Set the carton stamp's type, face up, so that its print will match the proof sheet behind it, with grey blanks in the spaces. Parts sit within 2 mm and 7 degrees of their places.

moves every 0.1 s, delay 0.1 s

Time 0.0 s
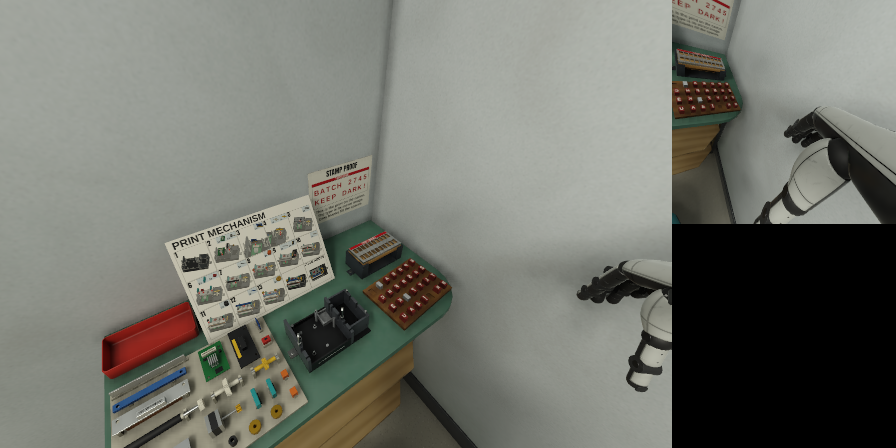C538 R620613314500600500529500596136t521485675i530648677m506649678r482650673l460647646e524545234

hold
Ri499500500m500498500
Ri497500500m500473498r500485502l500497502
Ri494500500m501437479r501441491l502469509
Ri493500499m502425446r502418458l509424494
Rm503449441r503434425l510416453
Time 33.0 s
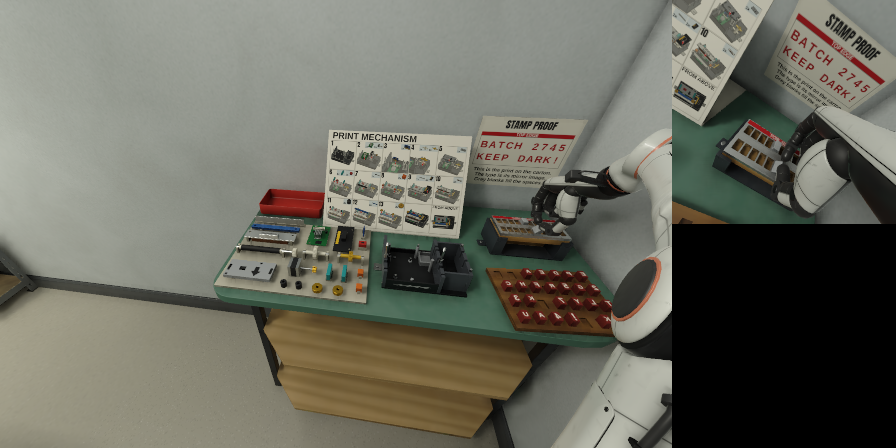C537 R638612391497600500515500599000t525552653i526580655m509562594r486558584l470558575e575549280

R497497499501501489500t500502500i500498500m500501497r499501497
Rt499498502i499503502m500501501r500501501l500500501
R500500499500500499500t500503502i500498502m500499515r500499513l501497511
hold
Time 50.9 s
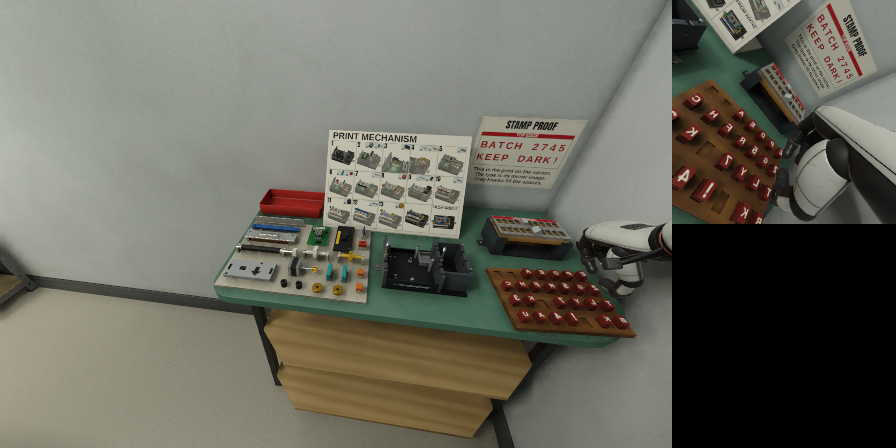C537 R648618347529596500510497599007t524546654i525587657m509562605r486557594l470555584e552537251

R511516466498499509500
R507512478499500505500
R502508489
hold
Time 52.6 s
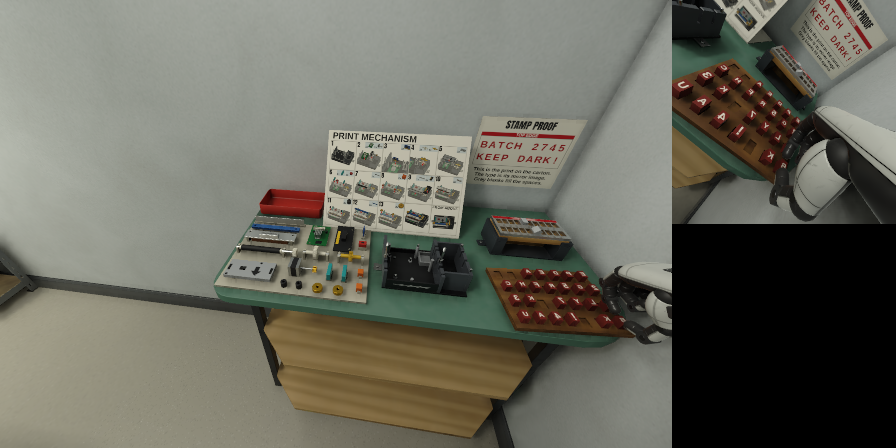C537 R652629331515599499508500600007t524546654i525587657m509562605r486557594l470555584e557537252

hold
hold
hold
Rt500505501i500495500
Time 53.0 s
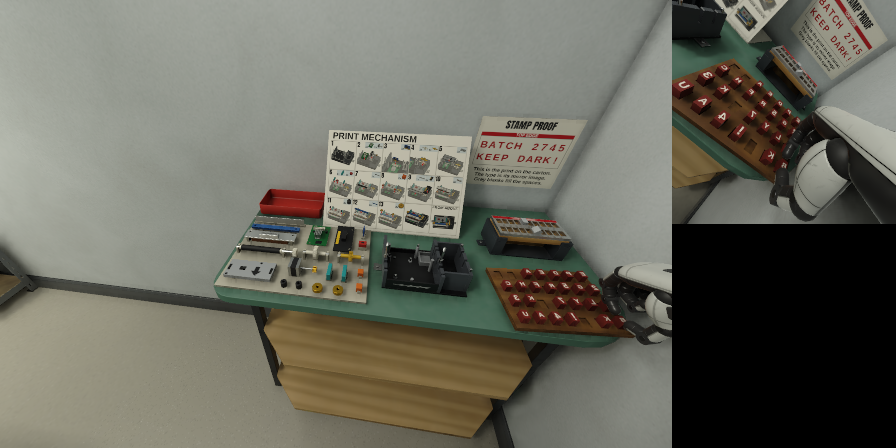C537 R651629331515599499508500600007t524546654i525587657m509562605r486557594l470555584e557537252

hold
Rt500504500i500495500
Rt501500498i501498498
Rt501503497i501496497m500500497r500500497l500501498
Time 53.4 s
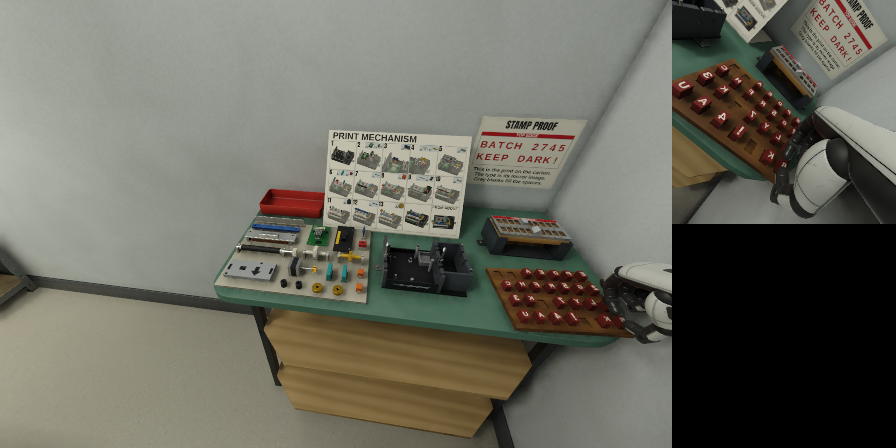C537 R651629331515599499508500600003t524549656i525585658m509562605r486557594l470555584e557537252

Rt501504497i501495497m500499495r500500496l501501496
R500495501m500500495r500500496
R500487502m500500495r500500496l501501496
R500475508t500505498m500500496r500500496l501501497
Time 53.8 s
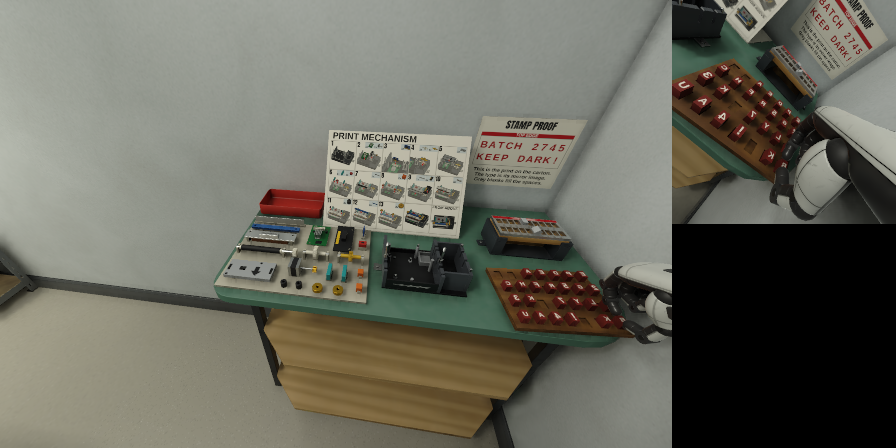C537 R652628331515599499508500600004t524548655i526584657m509561600r486558590l470556581e557537252

R500464518m500500496r499500496l500501497
R500462529500501500500m500500496r499501496l500501497
R501468540m500500496r500501496l500501497
R502475549500501500500m500500496r500501496l500501497
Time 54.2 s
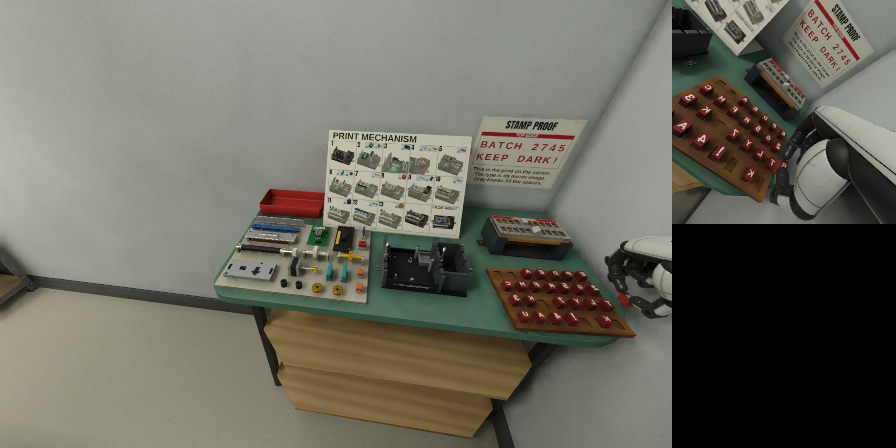C537 R652613341515599499509500600004t524548655i525584657m509562594r486558584l470558576e559538255

R502482551500502500500
R501487554501502499500t501505498m500501497r500501497l500501498
R501492556
R501496555502501499500m500502499r499502499
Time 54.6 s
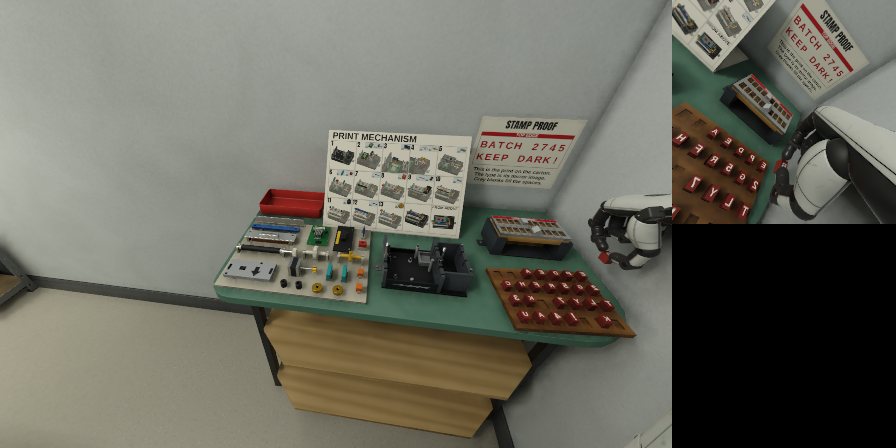C537 R653606361515599497511501599004t524548655i525584657m509562590r486559581l469559573e566540263

R502499554502502499500
R501503554502502499500
R501507553502502499500
R501510542
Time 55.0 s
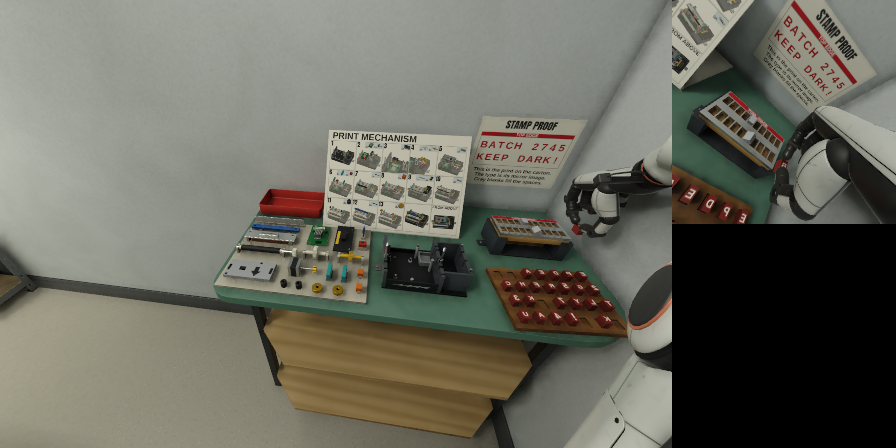C537 R654606385515599497514501599005t524548655i525584657m509564589r485560580l469560572e575548278

R501512528
R501509514
hold
hold
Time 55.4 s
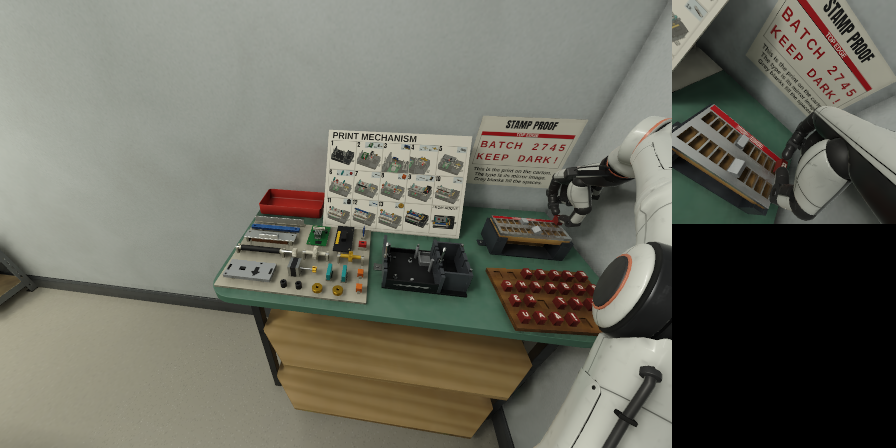C537 R655611398515599497515501599005t524548655i525584657m509564589r485560580l469560572e580555287

hold
R500500499
hold
hold
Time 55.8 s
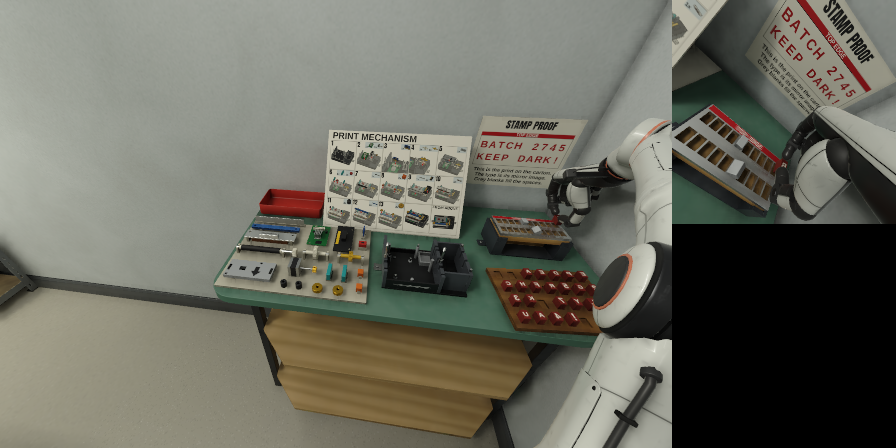C537 R655611398516599498515500599005t524548655i525584657m509564589r485560580l469560572e579555287

hold
R499499499500501500500
R499500498500503500500
R499502498500505500500
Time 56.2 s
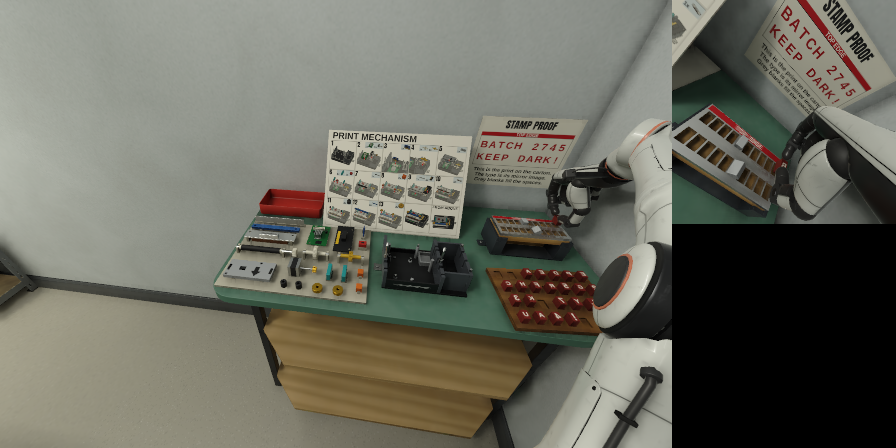C537 R655611398516599498516500599005t524548655i525584657m509564589r485560580l469560572e579555287

R499503498
R499503499
R500503499
R500504499
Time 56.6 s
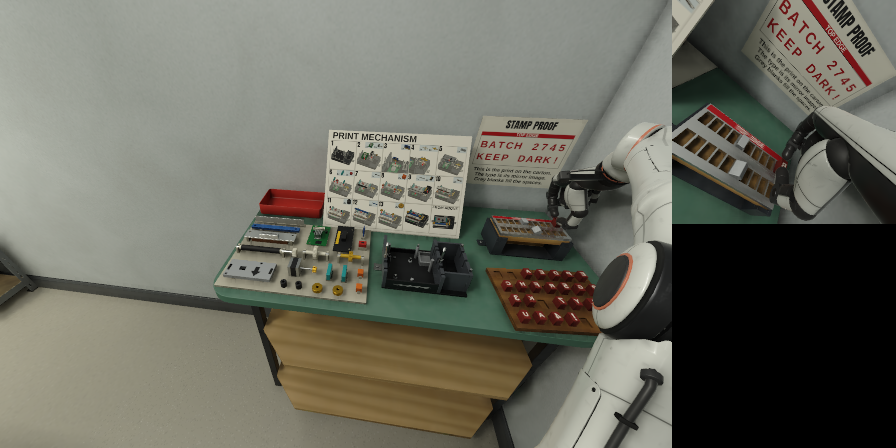C537 R655612398515599497520500598005t524548655i525584657m509564589r485560580l469560572e578554287

hold
R499500499
R499499499
hold
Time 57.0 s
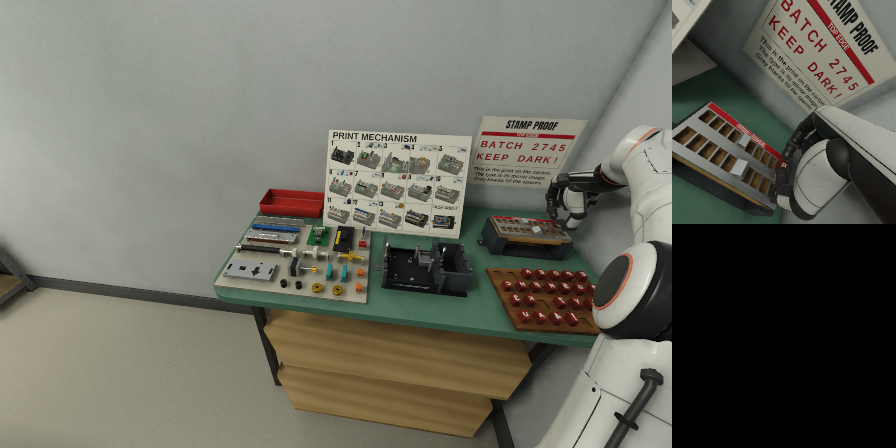C537 R655614398515599497520500598005t524548655i525584657m509564589r485560580l469560572e578554287

Rt500504498i500497499r500501499
Rt500502499i500499499
R500498499t500499500i500501500r500499500
Rt500498500i500501500r500499500
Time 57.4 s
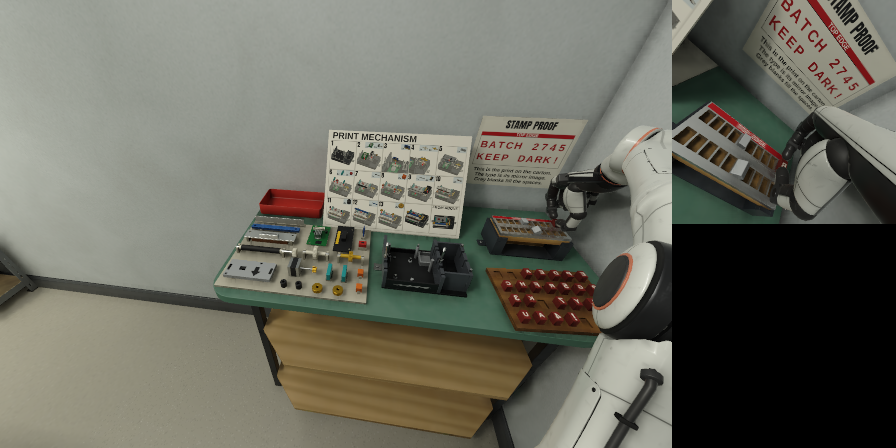C537 R655614398515599497520500598005t524548655i525585656m509564589r486561580l469560572e578554287

Rt500497500i500502500
Rt500499500i500503500m500498506r500499505l501497503
R499498499m500499508l500498504
R496494498501500502500m500500508r500496506l501498508
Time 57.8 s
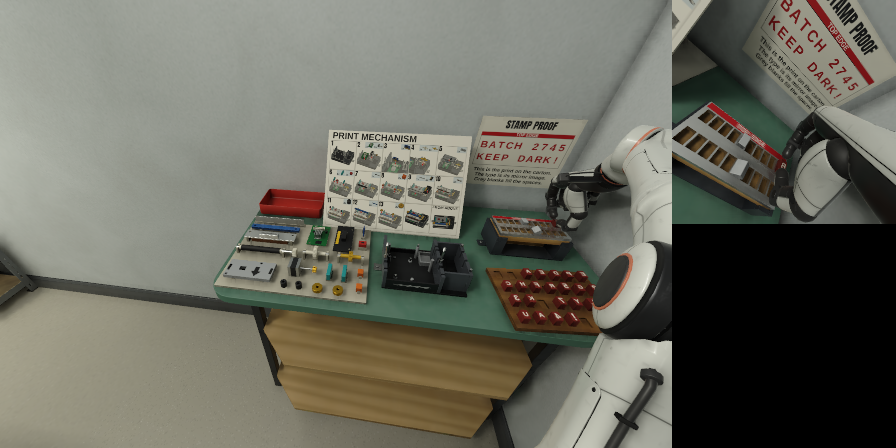C537 R655613398515599497520500598008t524545655i525587656m509563593r486559583l469558574e579554287

R491489496501500505500m499500508r500499508l500499505
R485487492502499510500m499499507r500500506
R479490490502498514500m500500503r500501505l500500502
R477495488502498517500m500500503r500500503l501500502
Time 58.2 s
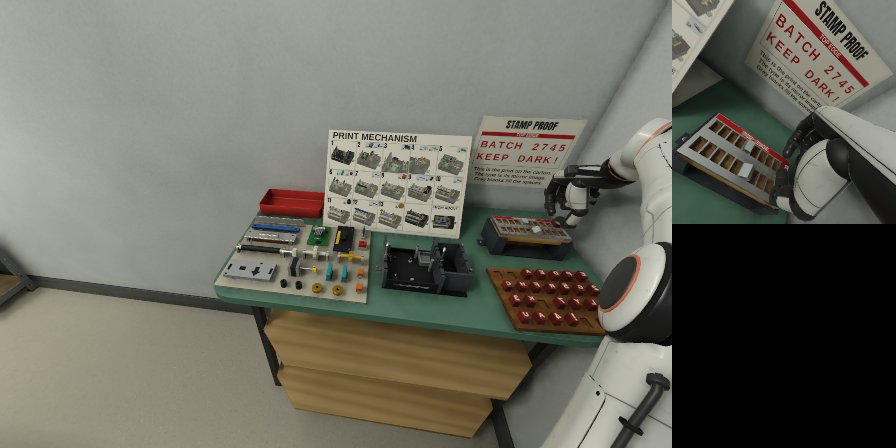C537 R650610396505600500519499598008t524546655i525588657m509562603r486557591l469556581e578553285

R476498489502498517500l501500502
R479503490502498515500l501500502
R483507492502498512500
R490509495501499508500l501499502
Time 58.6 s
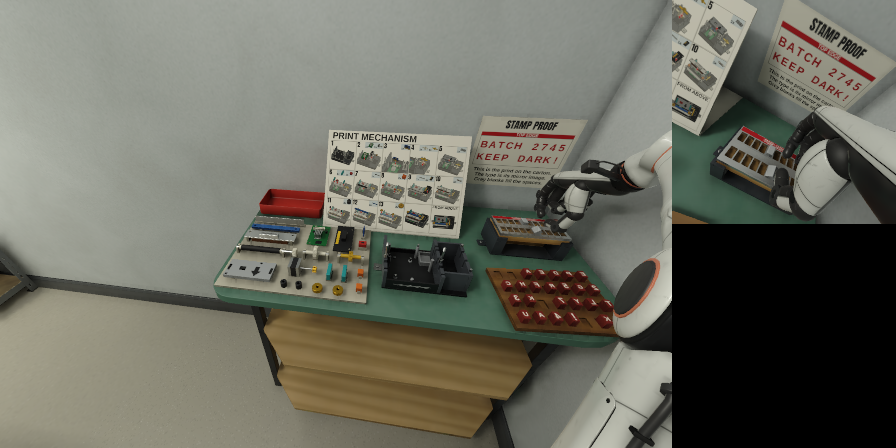C537 R639610392484599503516500599008t524546655i525588657m509562605r486557594l470556583e579552282

R497507497
R499506499
R499505499
hold
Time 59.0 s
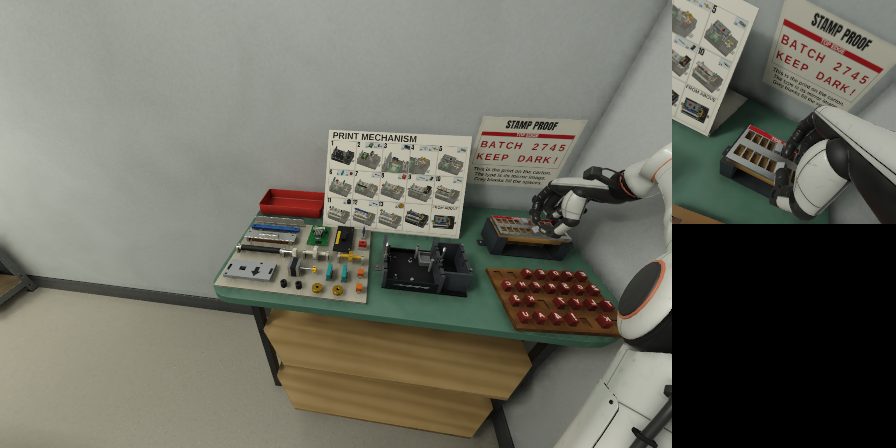C537 R637613392479598504515500599008t524546655i525588657m509562605r486557594l470555585e580552281

R499500499
hold
R500500499
hold
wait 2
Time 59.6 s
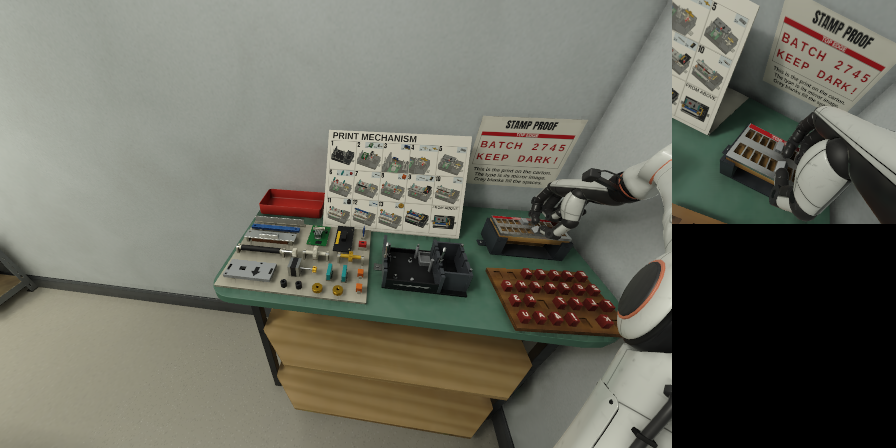C537 R637614391479598503515500599008t524546655i525588657m509562605r486557594l470555585e580552282

Rt500505500i500495500
hold
R499499499i500495500
Rt500499499i500499499
Rt501501498i501497498m500500499r500500498l500500498
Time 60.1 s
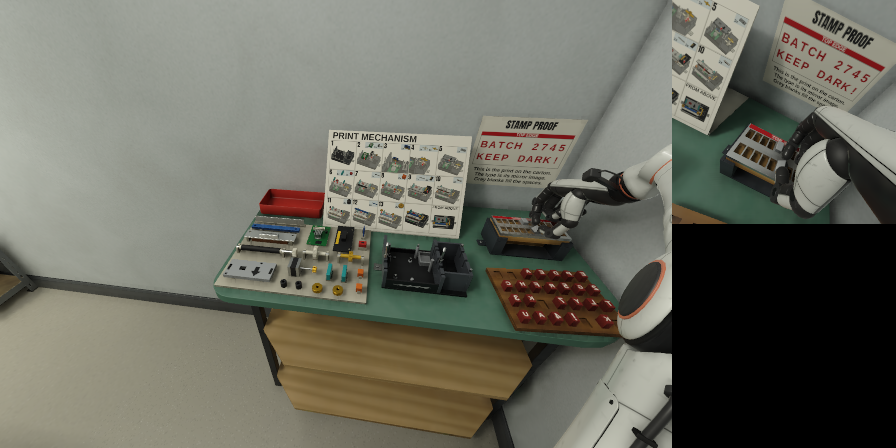C537 R637614391479598503515500599003t524548655i525585658m509562605r486557594l470555585e580552281

Rt501503498i501495497m500500495r500500496l501500496
Rr500500496
Rt500505498m500500495r500500496l501501496
R499498499m500500496r500500496l501501496
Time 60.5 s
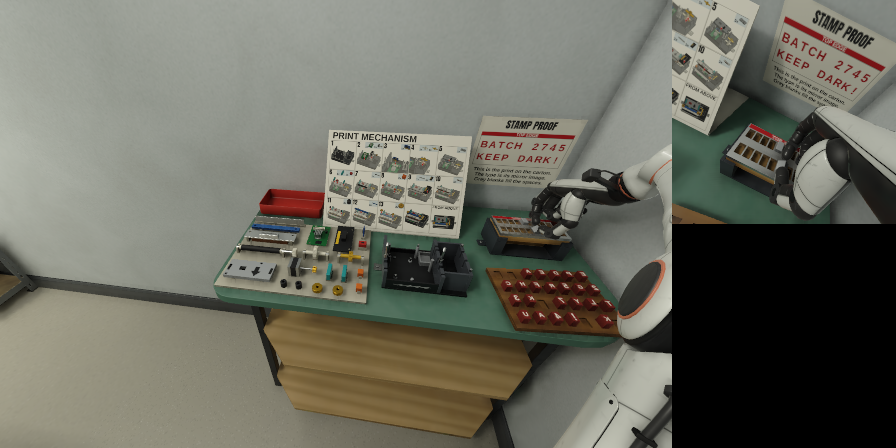C537 R637614391479598503515500599004t525548654i526584656m509562600r486557590l470555581e579552281

R499497499m500500496r500500496
R499496499m500500496r500501496l500501497
R499496499m500500496r500501496l500501497
R500495499m500500496r500501496l500501497
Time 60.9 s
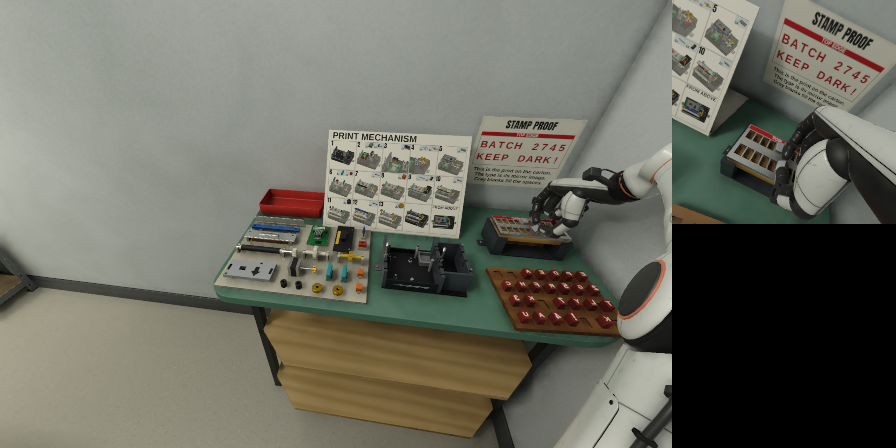C537 R637613391479598503515500599004t524548654i525584656m509562595r486557585l470557576e579551281

R500495499m500501496r499501497l500501497
R500496499
Rm500502498r499502498l500501499
hold
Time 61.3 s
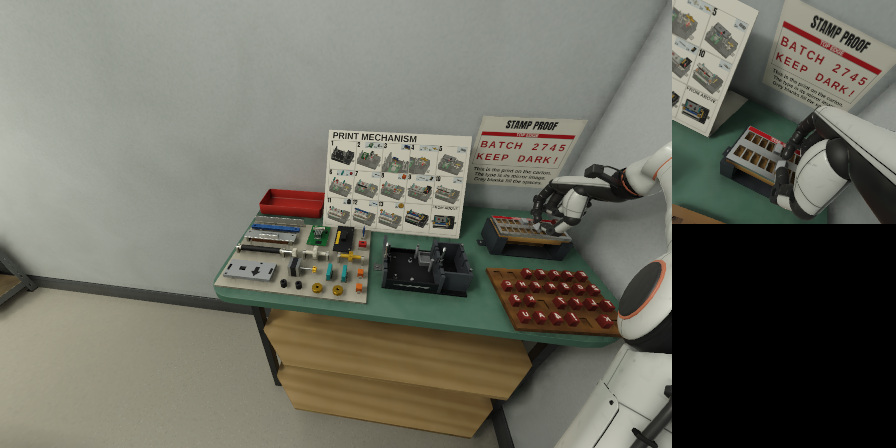C537 R637612391479598503515500599005t524548654i525584656m509564590r486559580l469559573e579551281

R499499500
Rr500502499
R499499499
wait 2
R498498499501500495500
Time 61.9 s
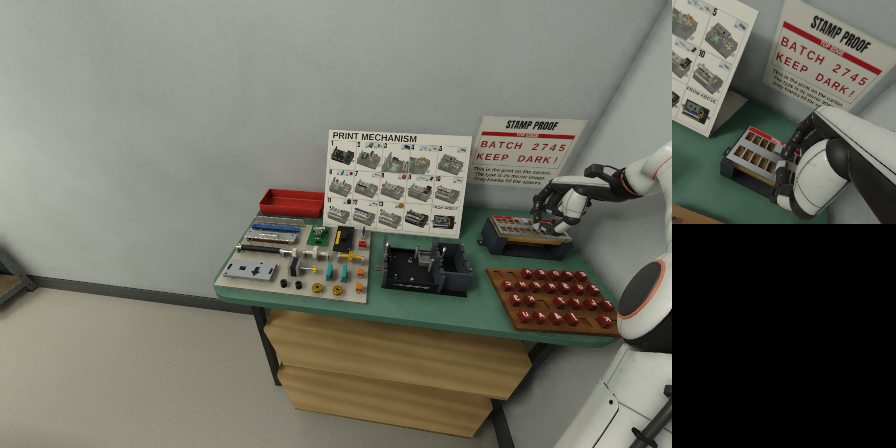C537 R637612391479598503515500599005t524548654i525584656m509564589r486561580l469559573e579551281

R497498499501500489500
R496498499501501485500
R496499499500501483500
R495499499500501481500
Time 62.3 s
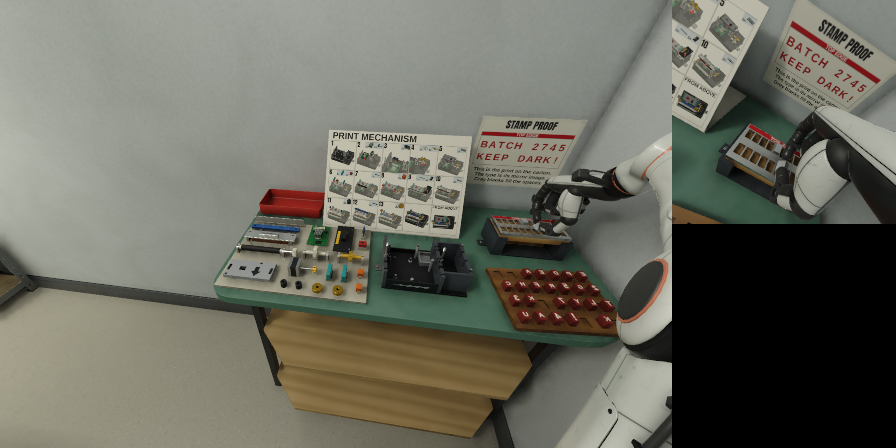C537 R637612391492600504516497599005t524548654i525584656m509564589r486561580l469559573e574548278

R495499499500501481500
R495499498500501481500
R496500499500501481500
R495500499500501481500
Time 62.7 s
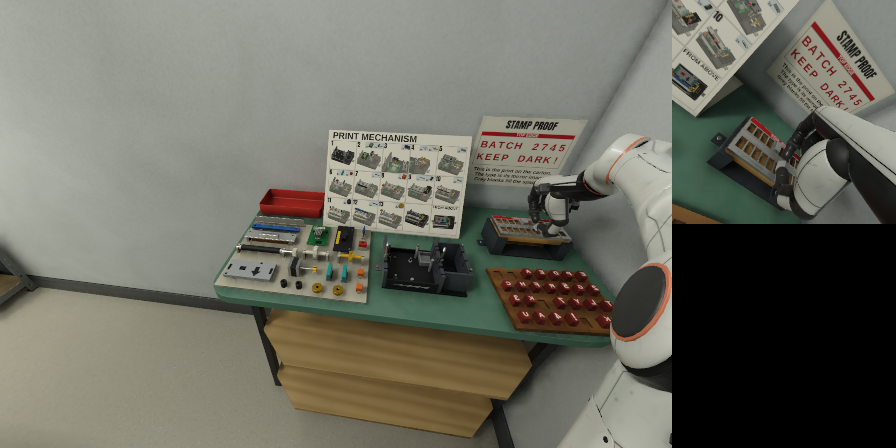C537 R637612391519598504516493598005t524548654i525584656m509564589r486561580l469559573e565543272

R495501499500501482500
R495500499500500485500
R496500500500500489500
R498499500500500494500
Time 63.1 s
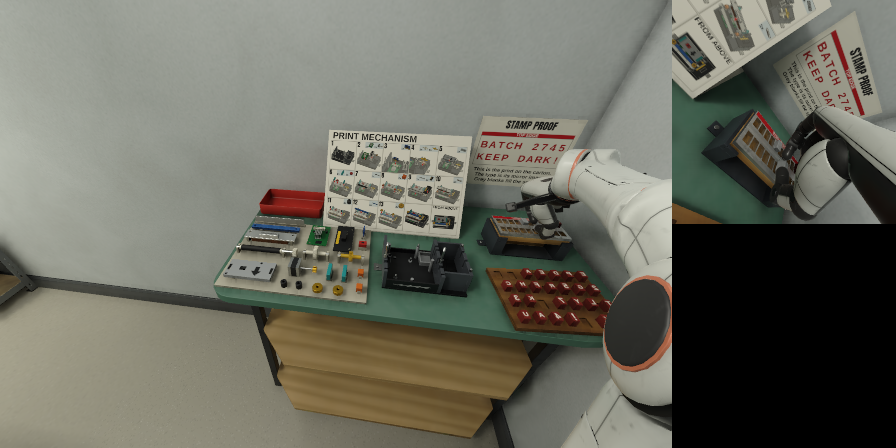C537 R637612391545589503515489598005t524548654i525584656m509564589r486561580l469559573e557540267

hold
hold
hold
hold
R501500498500500502500
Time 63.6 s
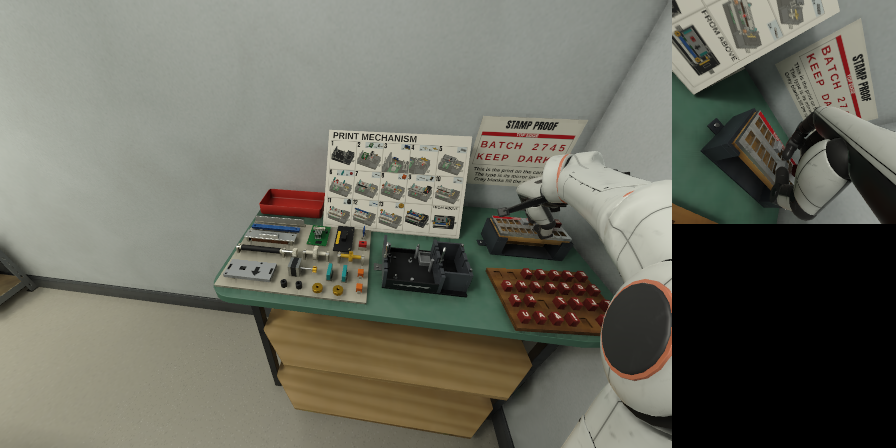C537 R637612391548588503514489598005t524548654i525584656m509564589r486561580l469559573e557540267

R502501498501500504500
hold
hold
R499499499
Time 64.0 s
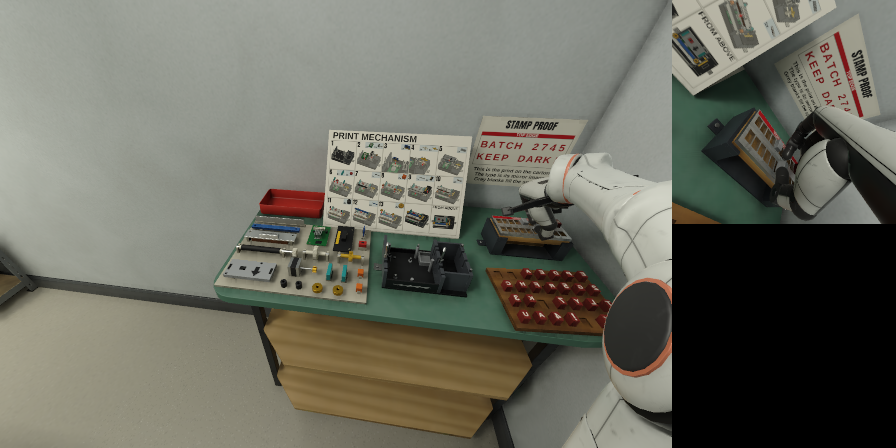C537 R637613391544590504515489598005t524548654i525584656m509564589r486561580l469559573e558540267

hold
hold
R500499499
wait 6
R500500499
hold
R501500498
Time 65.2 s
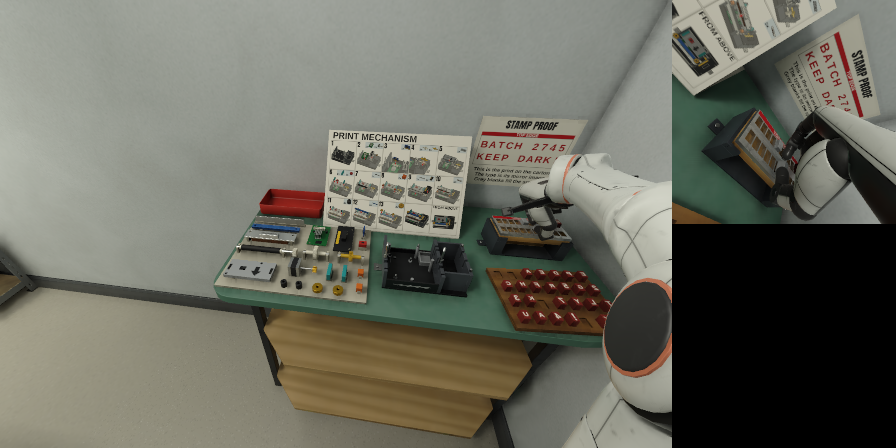C537 R637613391545589504515489598005t524548654i525584656m509564589r486561580l469559573e558540267

hold
hold
hold
hold
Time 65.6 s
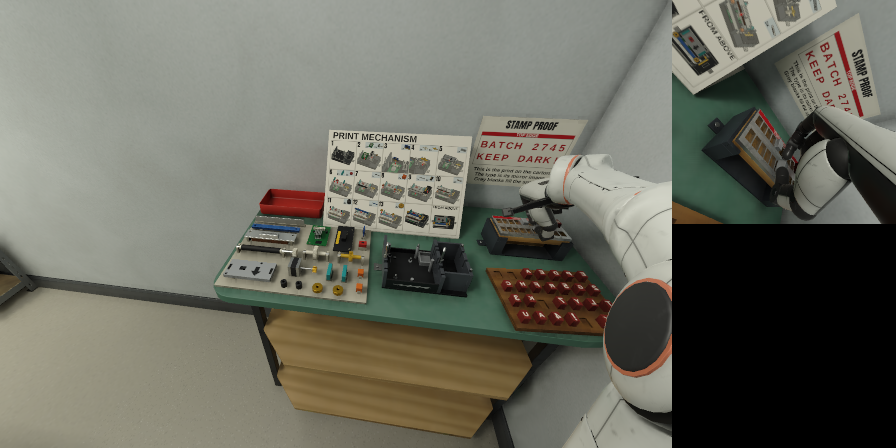C537 R637613391545589504515488598005t524548654i525584656m509564589r486561580l469559573e558540267

hold
hold
hold
R500499498499500498500
R499499498499500496500
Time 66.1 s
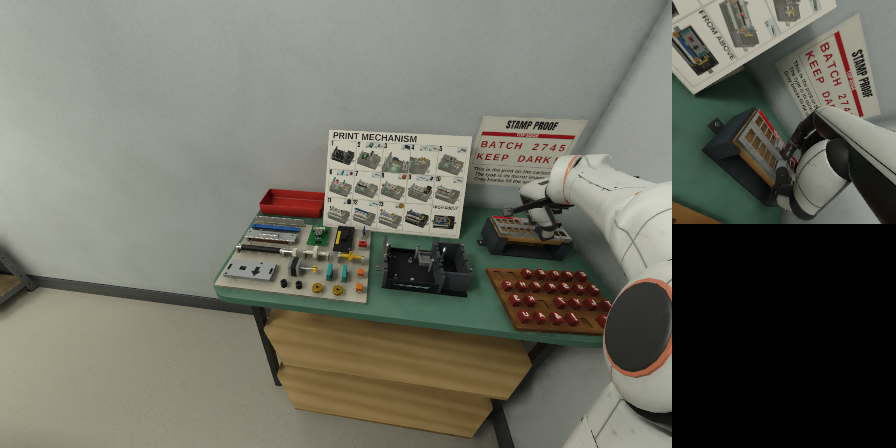C537 R637613391545589504515489598005t524548654i525585656m509564589r486561580l469559573e558540267

R498500499499500495500
R498500499500500495500
R499500499500500497500
R500500499
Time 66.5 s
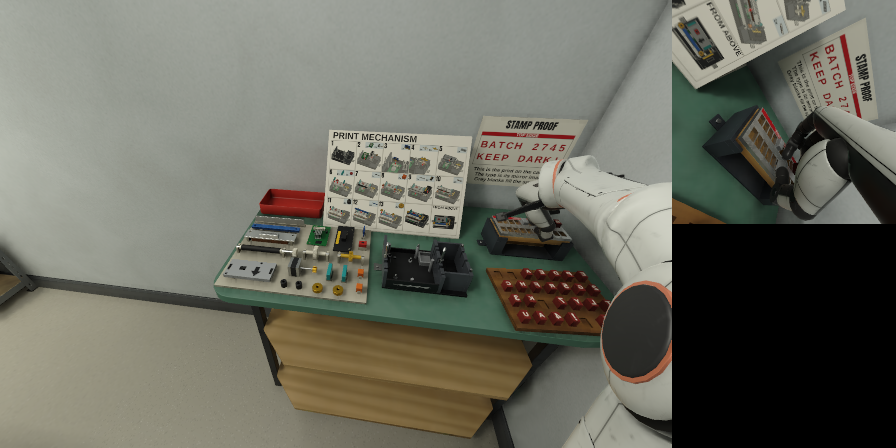C537 R637613391551586503514489598005t524548654i525585656m509564589r486561580l469559573e557539266

hold
hold
hold
hold
R499500499499500499500
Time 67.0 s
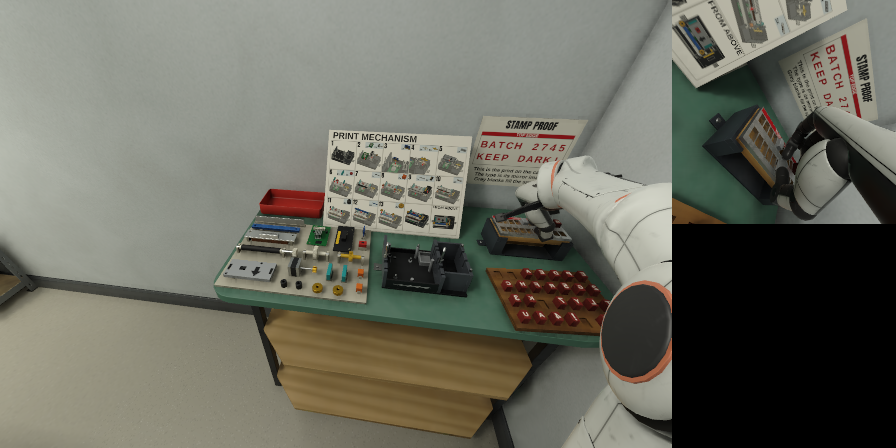C537 R637613391551586503514489598005t524548654i525585656m509564589r486561580l469559573e557539267

R499500499498500497500
R498500499498500496500
R498500500498500496500
R499500499499500497500
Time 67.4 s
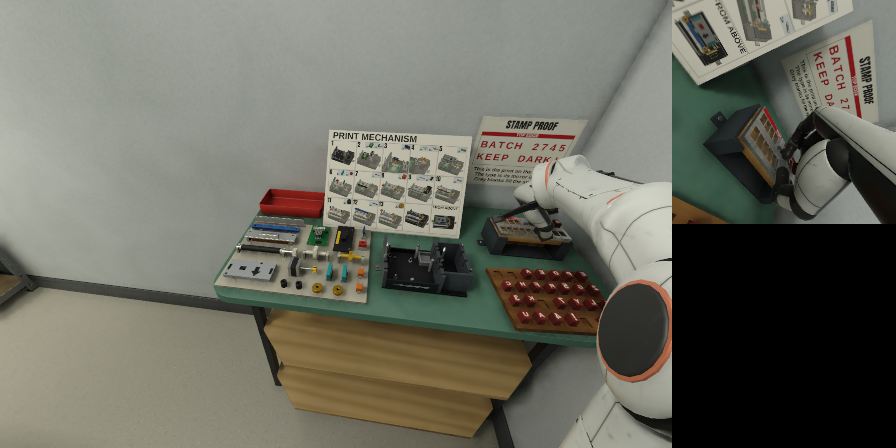C537 R637613391554584501514491599005t524548654i525585657m509564589r486561580l469559573e556540267

hold
hold
hold
R499500499499500499500
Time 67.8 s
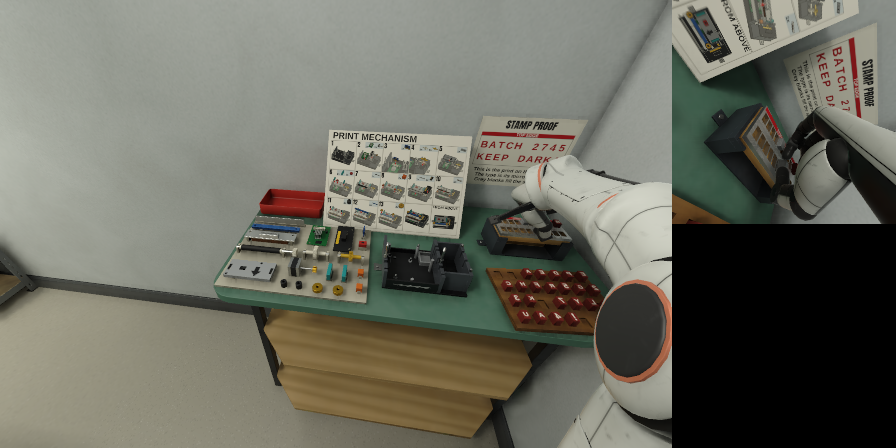C537 R637613391556583500513491599005t524548654i525585657m509564589r486561580l469559573e556540267

R499501500497501497500
R498501500496501496500
R498501500496501496500
R499500499498501497500
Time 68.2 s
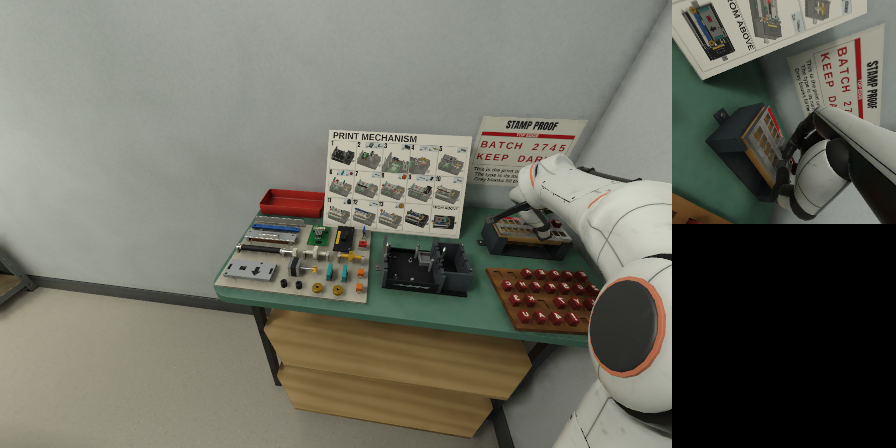C537 R637614391559581496514494599005t524548654i525585657m509564589r486561580l469559573e556540269

hold
hold
hold
R500498499500502500500
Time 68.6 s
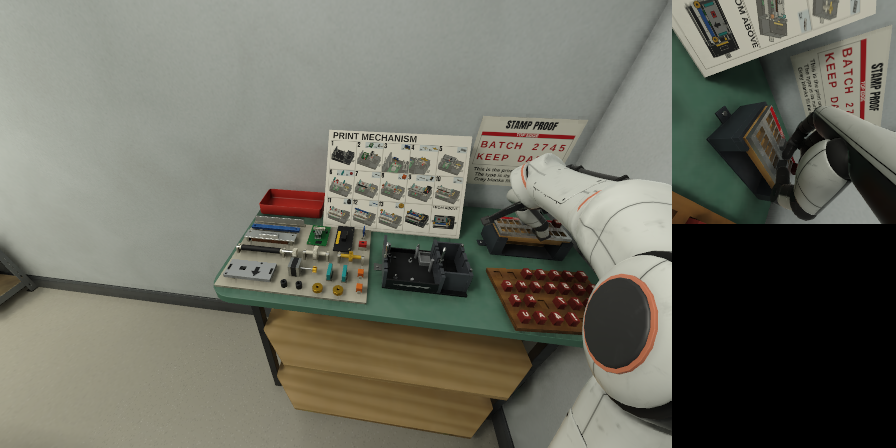C537 R637614391561579494515496599005t524548654i525585657m509564589r486561580l469559573e556540269

R500497499500503499500
R501496500500502498500
R502495501500500498500
R506496503500500496500
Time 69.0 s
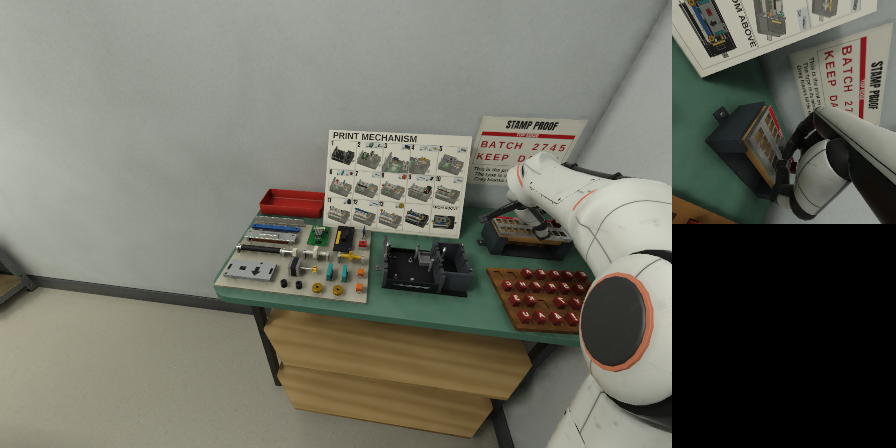C537 R637613391562578492518496598005t524548654i525585657m509564589r486561580l469559573e556540270

R509498505499500495500
R511501506499500495500
R511501506500500495500
R508501503500500496500
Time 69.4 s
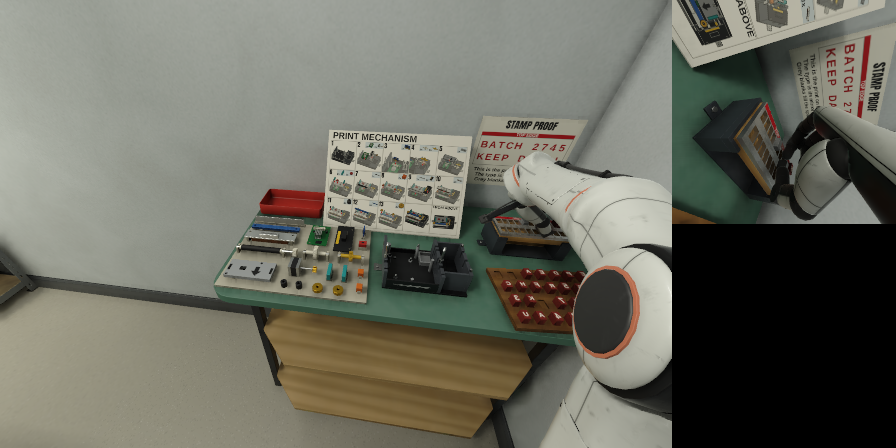C537 R641612393566574491517496598005t524548654i525585657m509564589r486561580l469559573e557541273

R505501501
R502500500
hold
hold
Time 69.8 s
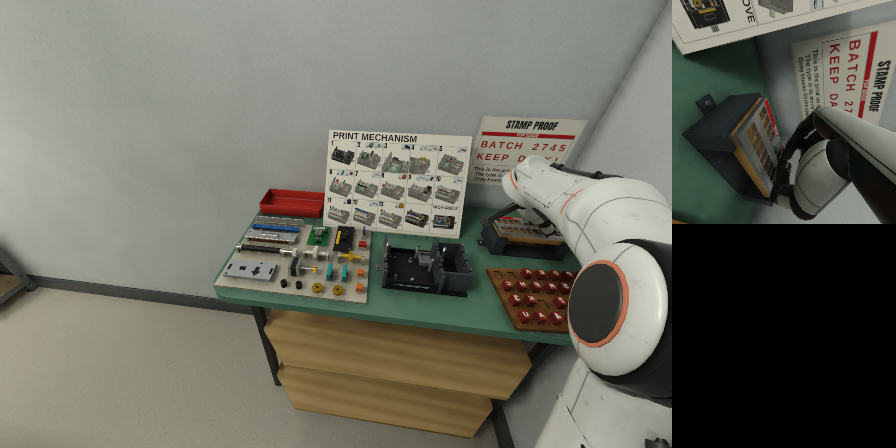C537 R644613394569572491517496598005t524548654i525585657m509564589r486561580l469559573e558542275

R500499499
hold
R500500499
hold
R500500499
hold
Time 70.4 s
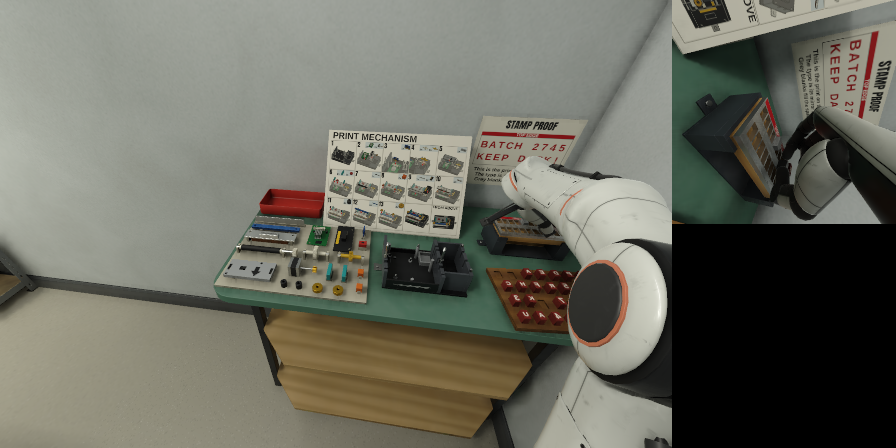C537 R644613395569572491517495598005t524548654i525585657m509564589r486561580l469559573e558542275

hold
Rt500502499i500497499
Rt501500500i500499500
Rt500499500i500501500
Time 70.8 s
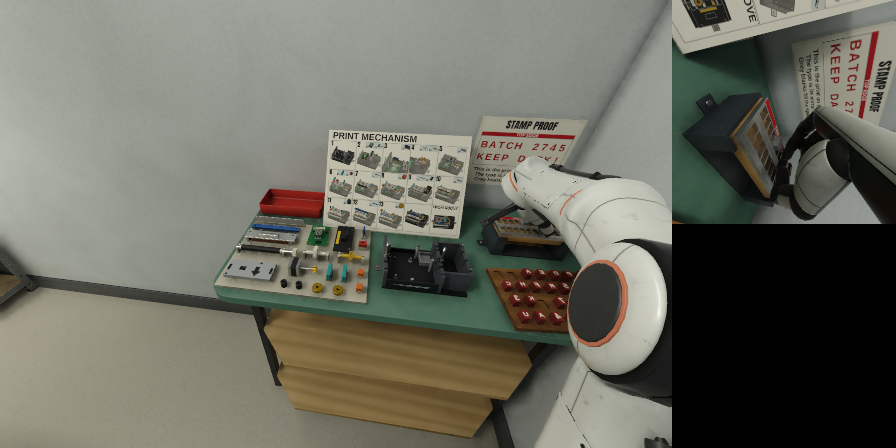C537 R644613395569572491517495598005t524548654i525585657m509564589r486561580l469559573e558542275

Rt500498500i500502500
Rt500497500i500503500
Ri500503500m500498507r500499502l500499502
Rt500498500m500497510r500497509l501497508
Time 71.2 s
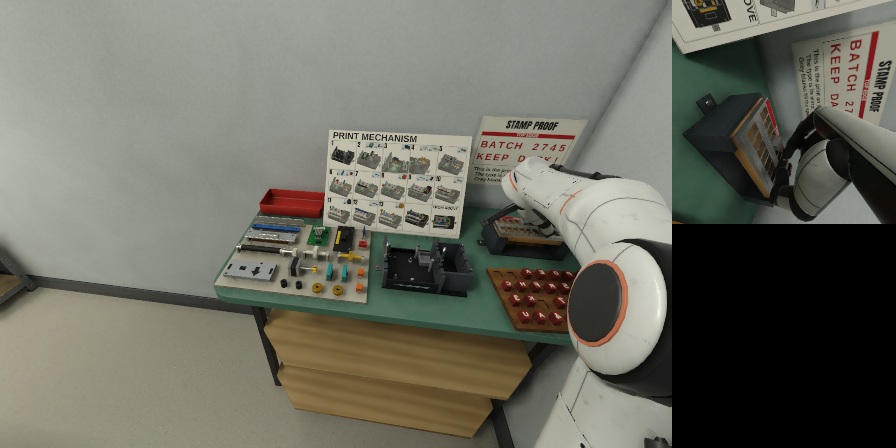C537 R644613395569572491517495598009t524546654i525588657m509564590r486561580l469559573e558542275

Rm500498511r500498506l500498505
R500498499m500500508r500499503l500499503
R500496499m500500503r500500503l500500502
R500494499500500502500m500501503
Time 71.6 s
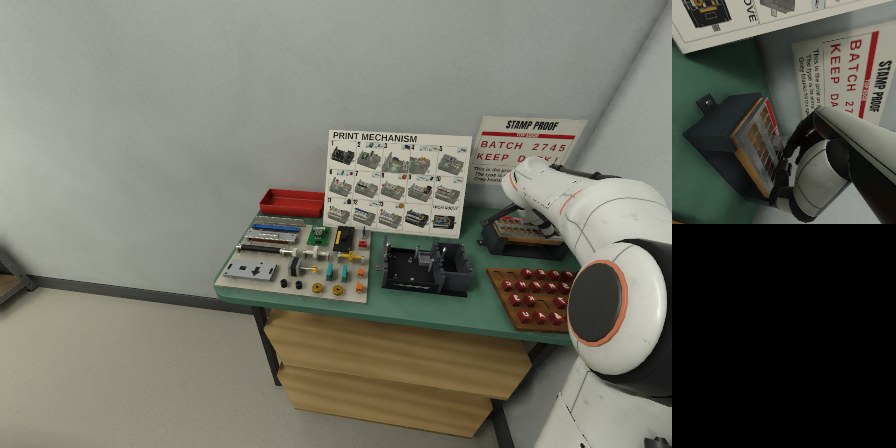C537 R644613395569572491517495598009t524544654i525589657m509561602r486558587l469556579e558542275

R501492499501500506500r500500503l501500502
R502491498502500510500m500500502r500500503l501500502
R503492498502500515500r500500503l501500502
R503492499503503516500r500500503l500500502
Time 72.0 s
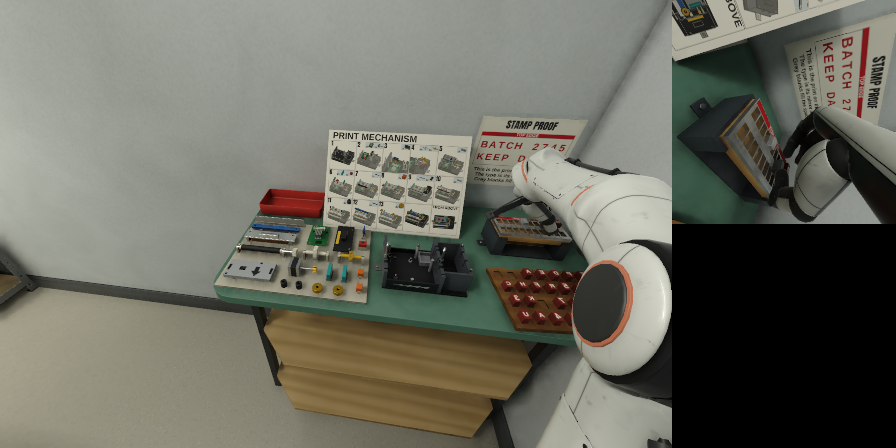C537 R644611394563577492518496598010t524544654i525589657m509562605r486558591l469556582e559542274

R502494500505507514500r500499502l500500502
R502496500505510513500l501499502
R503497500505512513500
R503498499505512513500
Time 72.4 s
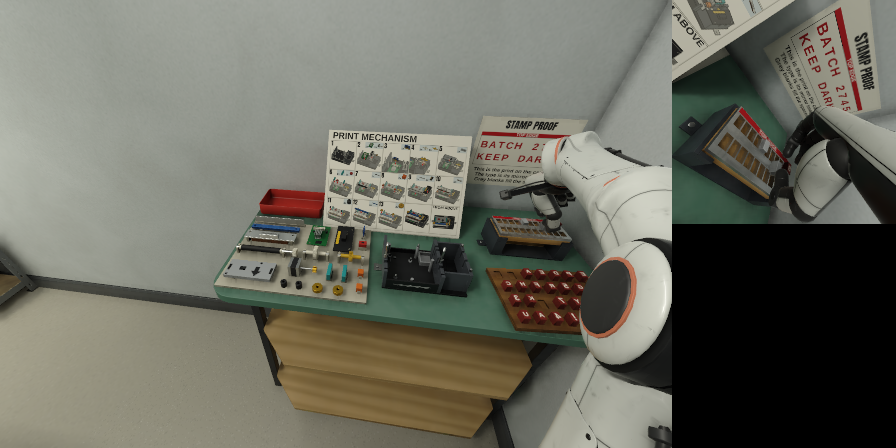C537 R644610395542591492529495595010t524544654i525589657m509562605r486557594l470555585e563544277

R503498499505512512500
R503497499505512512500
R503499499505512512500
R503499498505512512500
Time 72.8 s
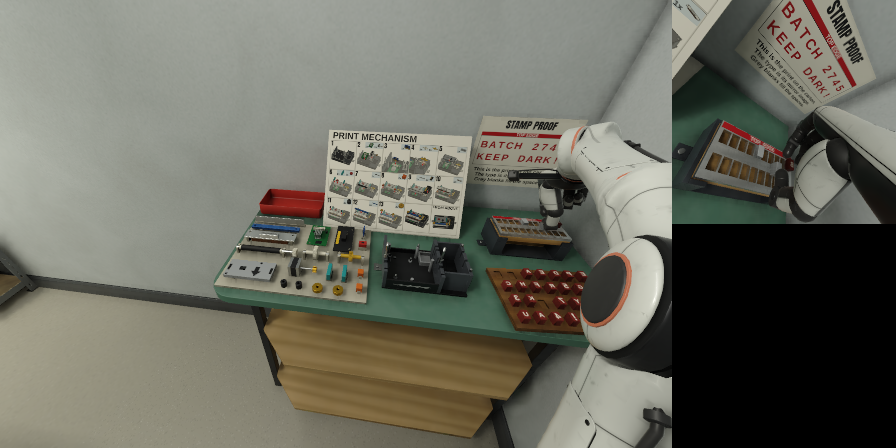C537 R644610395522597494548495588010t524544654i525589657m509562605r486557594l470555585e566545279

R503499499505512512500
R503500499504511511500
R502500499503509509500
R501500499502506506500
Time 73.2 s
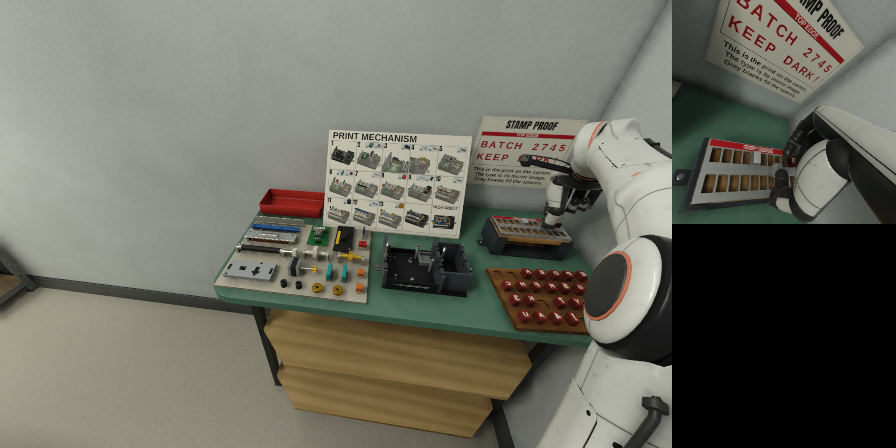C537 R644610395506600498561498579010t524544654i525589657m509562605r486557594l470555585e568547281

hold
hold
R500499499501500500500
hold
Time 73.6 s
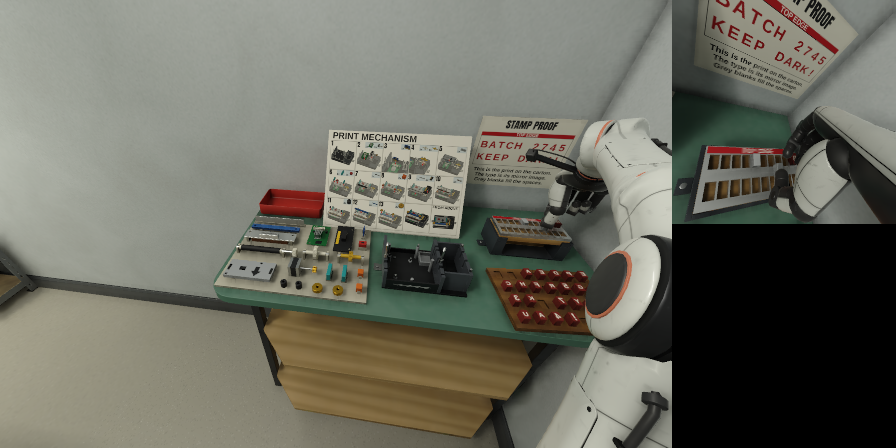C537 R644610395500600500566500575010t524544654i525589657m509562605r486557594l470555585e569547281

hold
R499499499
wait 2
R500502498499501500500
R500505497499502500500
